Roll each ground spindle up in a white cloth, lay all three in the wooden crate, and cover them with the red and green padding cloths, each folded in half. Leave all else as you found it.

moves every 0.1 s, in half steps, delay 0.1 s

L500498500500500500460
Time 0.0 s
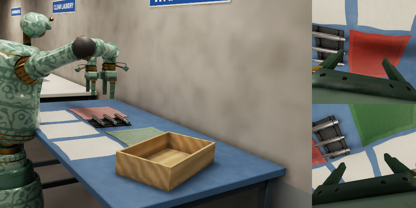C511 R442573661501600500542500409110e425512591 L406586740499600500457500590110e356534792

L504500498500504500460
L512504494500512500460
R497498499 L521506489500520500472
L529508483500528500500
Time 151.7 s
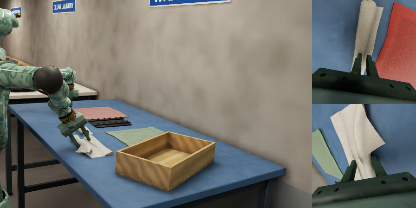C511 R426616601542586528427551454044e411537520 L372616744500600500584500554014e299560743

hold
R501500502
R505500504
R510500506
R511500508499500498500
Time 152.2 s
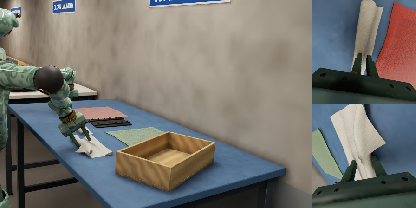C511 R427616601542586528427551454044e412537521 L372616744500600500584500554014e299560743

R512500510e506506508
R513500509e505506504
R513500507e504506507
R513500509e505506509
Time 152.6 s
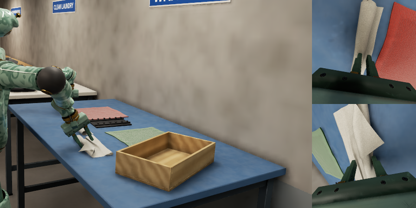C511 R429617603543586528427551454044e413538523 L372616744500600500584500554014e299560743

R513500509498500501500e505508504
R513500509e505504506
R511500508e505506509
R511500508499500498500e505506504
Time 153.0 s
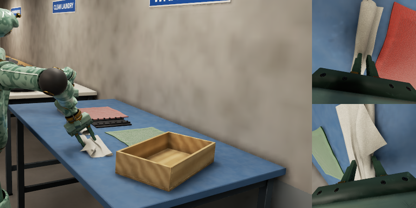C511 R432617605542586527427550454044e414539525 L372616744500600500584500554014e299560743

R509500504e502510504
R506500504e501508502
hold
hold
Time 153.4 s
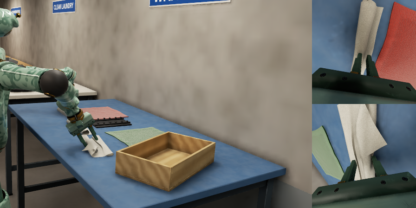C511 R433617606543586527427550453044e414540525 L372616744500600500584500554014e299560743

hold
hold
R502496499499502503500
R502494499496506506500
R504492500496508509500
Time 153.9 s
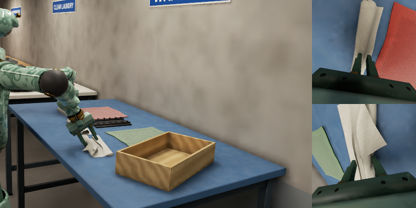C511 R433616606541588525425548454044e414540526 L372616744500600500584500554014e299560743

R505492502496508509500
R509492504496506509500
R511492503496506509500
R513490504495506507500
